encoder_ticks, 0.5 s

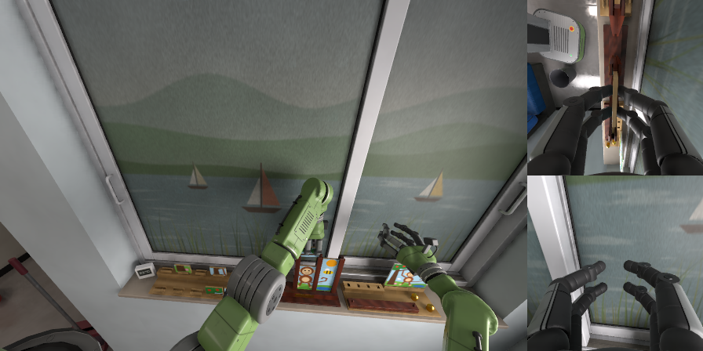R joints 23 -8 53 70 80 -55 49, 701 -276 1264, 94 33 0, 33 -94 0, 25, tips 19 -21 146, 18 20 146, -18 20 146, -18 -20 147. L joints -21 38 56 18 125 144 -23, 615 -13 1180, 1 -4 -100, 98 21 1, 0, tips 19 7 146, 18 -8 147, -18 -9 146, -18 7 146. Torso joints 846. Base. Camera 123 24 1723, 86 25 -45, 28 -96 0
2307,1956,2651,2841,2957,1418,2606,25,19,-21,146,18,20,146,-18,20,146,-18,-20,147,1813,2483,2688,2254,3472,3686,1781,0,19,7,146,18,-8,147,-18,-9,146,-18,7,146,846,0,0,2048

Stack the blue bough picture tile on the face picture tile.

2307,1956,2651,2841,2957,1418,2606,25,19,-21,146,18,20,146,-18,20,146,-18,-20,146,1800,2505,2657,2245,3455,3674,1795,0,19,-14,134,18,23,128,-18,22,126,-18,-24,127,846,0,0,2048
